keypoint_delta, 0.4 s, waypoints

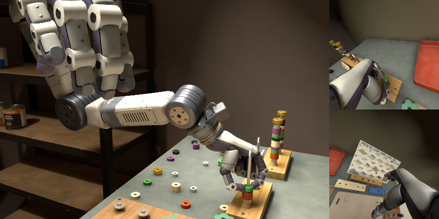R -74 32 257, 0 100 0, 69 0 -72, 96, tips 15 -12 123, 21 106 124, 4 106 125, -13 107 122, -28 104 102. L 173 333 585, 14 93 -33, -92 0 -38, 8, tips 17 -30 106, 18 -63 108, 6 -45 63, -10 -43 56, -22 -41 51. Camera 387, 0 25 97, 100 0 0

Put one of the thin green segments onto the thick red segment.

R500500500 L500501500496500498504500502t500501500i500499500m500500500r500500500l500500500
